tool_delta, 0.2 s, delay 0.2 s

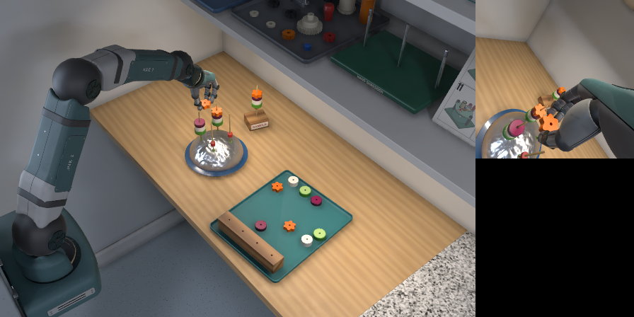R -105 1081 1352, 1 100 1, 55 -2 84, 27, tips 15 25 125, 22 67 126, 4 67 125. Camera 1316, 0 70 72, 100 1 0

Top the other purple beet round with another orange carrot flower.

R527502500500500496485t501506499i500496499m500498499
